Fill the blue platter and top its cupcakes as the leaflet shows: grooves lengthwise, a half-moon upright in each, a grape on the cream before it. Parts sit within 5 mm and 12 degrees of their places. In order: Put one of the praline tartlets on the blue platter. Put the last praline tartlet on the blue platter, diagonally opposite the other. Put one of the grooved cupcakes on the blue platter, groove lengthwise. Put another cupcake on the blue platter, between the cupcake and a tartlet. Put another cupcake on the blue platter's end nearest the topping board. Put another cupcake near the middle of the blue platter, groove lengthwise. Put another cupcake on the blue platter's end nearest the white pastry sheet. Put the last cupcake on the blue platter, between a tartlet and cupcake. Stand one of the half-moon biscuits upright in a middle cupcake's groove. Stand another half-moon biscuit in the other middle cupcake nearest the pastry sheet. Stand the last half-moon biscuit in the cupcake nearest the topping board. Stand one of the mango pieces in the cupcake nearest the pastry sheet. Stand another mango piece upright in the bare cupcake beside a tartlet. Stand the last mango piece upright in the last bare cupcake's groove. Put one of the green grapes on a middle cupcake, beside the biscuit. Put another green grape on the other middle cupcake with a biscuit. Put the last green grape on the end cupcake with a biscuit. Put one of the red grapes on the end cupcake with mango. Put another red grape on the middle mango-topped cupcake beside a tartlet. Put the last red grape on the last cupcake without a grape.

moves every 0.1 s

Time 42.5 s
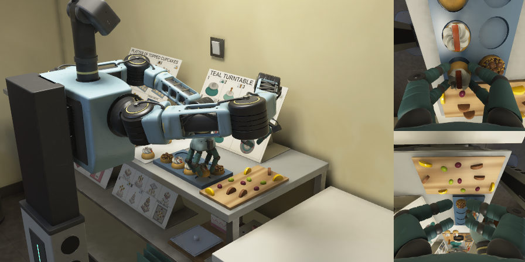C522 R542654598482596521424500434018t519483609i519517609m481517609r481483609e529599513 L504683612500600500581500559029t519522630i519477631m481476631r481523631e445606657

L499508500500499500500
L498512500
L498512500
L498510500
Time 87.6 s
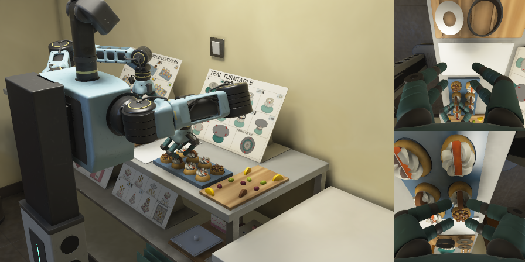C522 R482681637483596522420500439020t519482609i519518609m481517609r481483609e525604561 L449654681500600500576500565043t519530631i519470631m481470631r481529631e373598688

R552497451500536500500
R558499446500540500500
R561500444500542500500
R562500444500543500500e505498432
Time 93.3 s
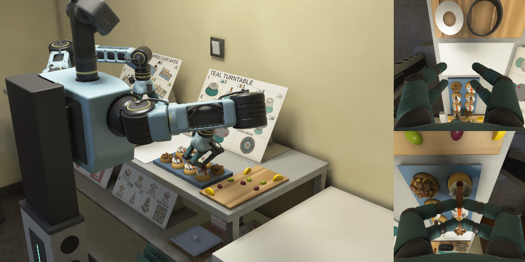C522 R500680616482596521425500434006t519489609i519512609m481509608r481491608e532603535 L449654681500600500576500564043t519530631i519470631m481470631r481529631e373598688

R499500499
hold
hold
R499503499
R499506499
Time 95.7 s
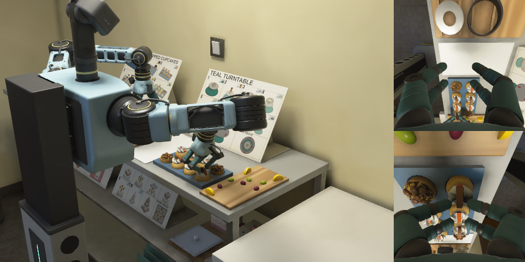C522 R500685616482596521425500434022t519481609i519519609m481517609r481483609e532605536 L449654681500600500576500565043t519530631i519470631m481470631r481529631e373598688

R501489494t500499500
R503485481t500501499i500498499m500498499r500502499
R507487462
R510493445t500501500i500499500m500499500r500501500e495497444
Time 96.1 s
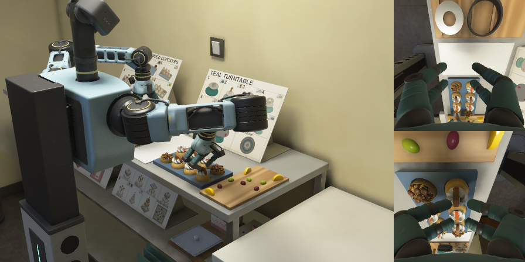C522 R501681612482596521425500434021t519482608i519519608m481516608r481484608e532604530 L449654681500600500576500565043t519530631i519470631m481470631r481529631e373598688

R512500436i500499500m500499500r500501500
R510507442t500501501i500499501m500502501r500498501
R506515459
R503516477
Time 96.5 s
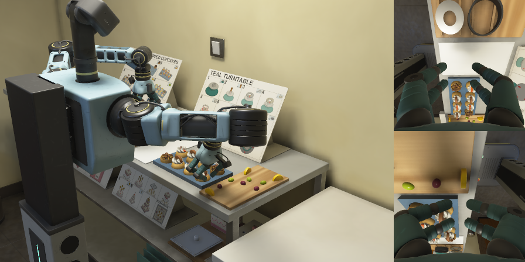C522 R504682593482596522425501434019t519482609i519518609m481516609r481483609e528605510 L449654680500600500576500565043t519530631i519470631m481470631r481529631e373598688

R501512491
hold
hold
hold
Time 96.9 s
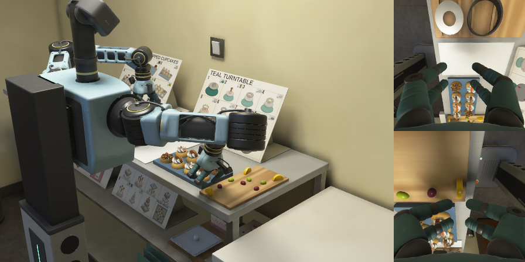C522 R505685591481596521425500434018t519483609i519517609m481517609r481483609e528606508 L449654681500600500576500565043t519530631i519470631m481470631r481529631e373598688

hold
hold
R500507499500501500500
R501513499500502500500
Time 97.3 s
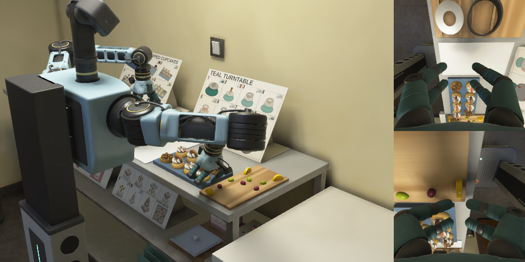C522 R505686591482596521425500434018t519483609i519517609m481517609r481483609e528607509 L449654681500600500576500565043t519530631i519470631m481470631r481529631e373598688

R500516498
R500514499
hold
R499504499
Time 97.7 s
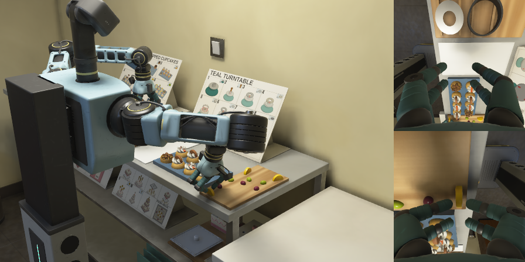C522 R505690591482596521424500435018t519483609i519517609m481517609r481483609e528608510 L449654681500600500576500565043t519530631i519470631m481470631r481529631e373598688

hold
hold
hold
Rt500505500i500495500m500495500r500505500
hold
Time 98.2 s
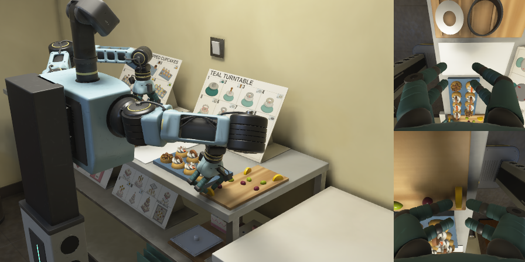C522 R505691591482596521424500435016t519484609i519517609m481516609r481483609e528608510 L449654681500600500576500565043t519530631i519470631m481470631r481529631e373598688

Rt500505500i500495500m500495500r500505500
Rt500501500i500499500m500499500r500501500
Rt500501499i500498499m500498499r500502499
Rt500501499i500498499m500498499r500502499
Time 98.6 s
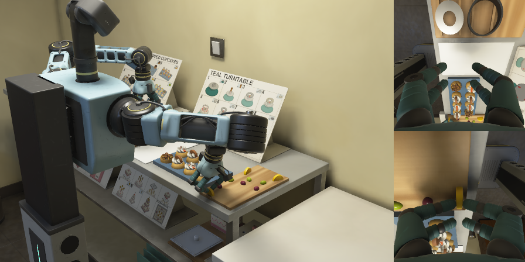C522 R505691591482596521424500435009t519488609i519513609m481512609r481487609e528608510 L449654681500600500576500565043t519530631i519470631m481470631r481529631e373598688

R499495500
R499486501
R497474509t500501500
R492463523e505484521
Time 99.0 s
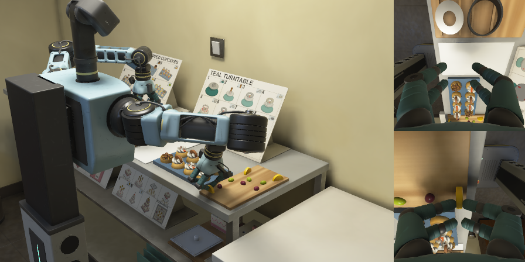C522 R505687591482596521424500435007t519488608i519512608m481511608r481489608e528607509 L449654680500600500576500565043t519530631i519470631m481470631r481529631e373598688

R486464541e510481542
R480474559e511482566
R475486572500499500500m500499500r500501500
R472494578
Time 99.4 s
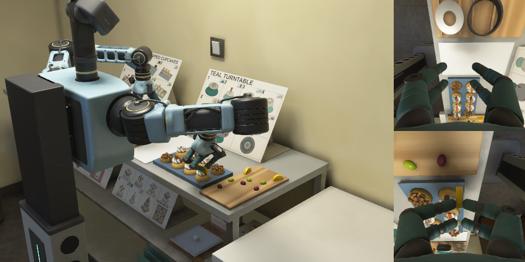C522 R500678608482596520424500435007t519489609i519512608m481510608r481489608e531602527 L449654680500600500576500565043t519530631i519470631m481470631r481529631e373598688

R471498580
R470499580t500502500e483504584
R471499581e475506581
R471499581i500498500e468508576
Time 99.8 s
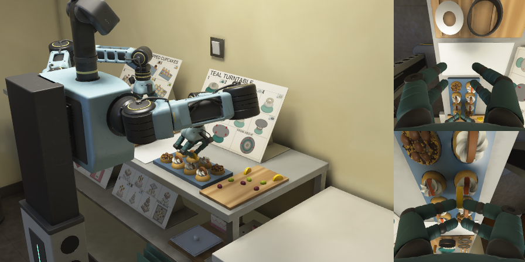C522 R491678635482596519425499434006t519489609i519512609m481510608r481490608e527602556 L449654681500600500576500565043t519530631i519470631m481470631r481529631e373598688

R472499578t500501499m500499500r500501500
R474500573i500497499
R479503559502500499500
R486508540
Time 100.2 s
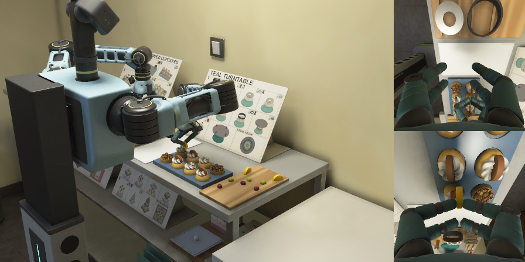C522 R482678660481596519425498434006t519489609i519511609m481509608r481491608e515607577 L449654681500600500576500565043t519530631i519470631m481470631r481529631e373598688

R493510521
R498508508
hold
R501501500501500500500
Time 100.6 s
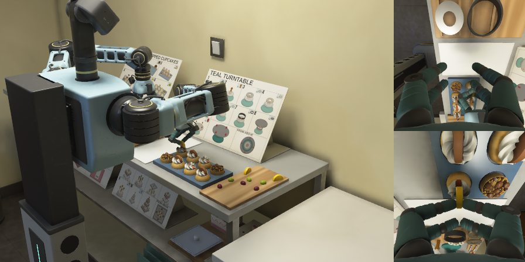C522 R480680665482596520425500434006t519489609i519511609m481509608r481491608e510610582 L449654681500600500576500564043t519530631i519470631m481470631r481529631e373598688

R500500499
hold
hold
hold
R501500498
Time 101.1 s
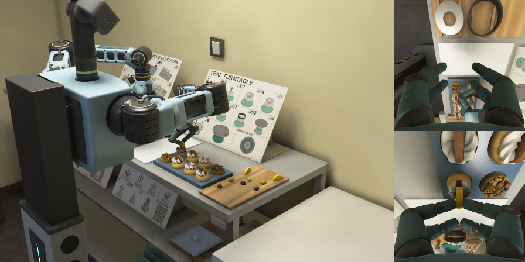C522 R480680665482596521425500434006t519489609i519511609m481509608r481491608e510610582 L449654681500600500576500565043t519530631i519470631m481470631r481529631e373598688

R501500497
hold
hold
hold
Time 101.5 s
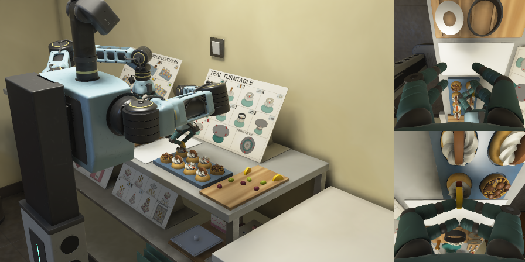C522 R481681665482596521425500434006t519489609i519511609m481509608r481491608e511610581 L449654681500600500576500565043t519530631i519470631m481470631r481529631e373598688

R500502499
R500505499500501500500
R500508499
R500508499
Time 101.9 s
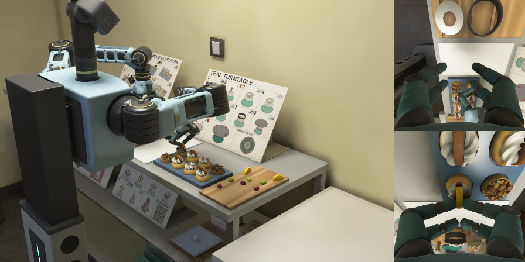C522 R481682665482596521424500435006t519489609i519511609m481509608r481491608e511611582 L449654681500600500576500565043t519530631i519470631m481470631r481529631e373598688

R500507499
R500505498
R500503498
hold
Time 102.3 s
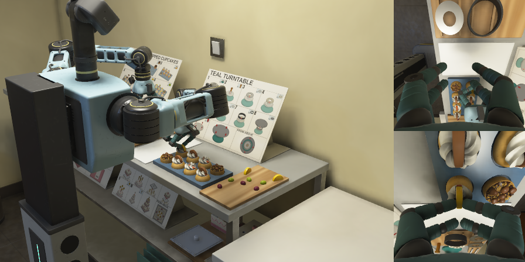C522 R481684665482596521424500435006t519489609i519511609m481509608r481491608e510612582 L449654681500600500576500565043t519530631i519470631m481470631r481529631e373598688

hold
Ri500498499
Ri500499500
Rt500499500i500501500m500501500r500499500
Rt500496500i500504500m500504500r500496500
Rt500494500i500506500m500506500r500494500
Rt500493500i500507500m500507501r500493501
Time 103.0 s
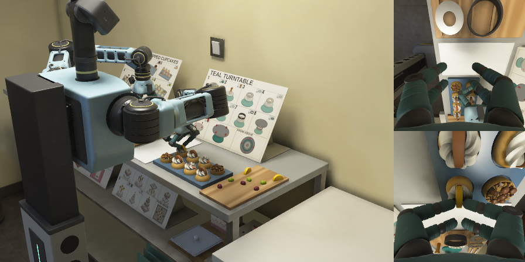C522 R481684665482596521424500435012t519486609i519514609m481512608r481488608e510612582 L449654681500600500576500565043t519530631i519470631m481470631r481529631e373598688

Rt500496500i500506500
hold
R500498498i500502500m500502500e499495501
R502492497500501500500i500500501r500499500e501494500
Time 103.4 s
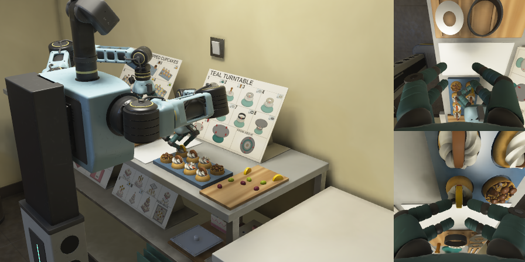C522 R481684665482596521424500435021t519482609i519519609m481517609r481483609e510612582 L449654681500600500576500565043t519530631i519470631m481470631r481529631e373598688

R506485495500504500500i500499500m500501500e506488495
R520483487500512500500t500501500i500498500
R535485478501522500500
R552491468500532500500
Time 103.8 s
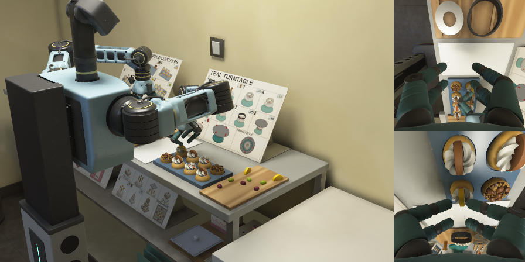C522 R484680663484596522420500441020t519482609i519518609m481517609r481483609e514607578 L449654681500600500576500565043t519530631i519470631m481470631r481529631e373598688

R563495462500538500500e531485457
R568498459500541501500e528485455
R571499457500543500500e524485455
R571500457500543500500e520488456
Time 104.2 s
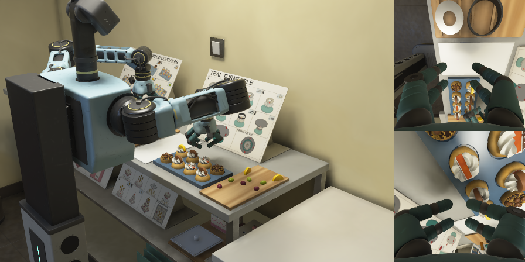C522 R508679650496596528401500485019t519483609i519518609m481517609r481483609e524602563 L449654681500600500576500565043t519530631i519470631m481470631r481529631e373598688

R571500457499544500500e516492459
R571500458499544500500e512493463
R570501458499543500500e509495468
R564504462500539500500
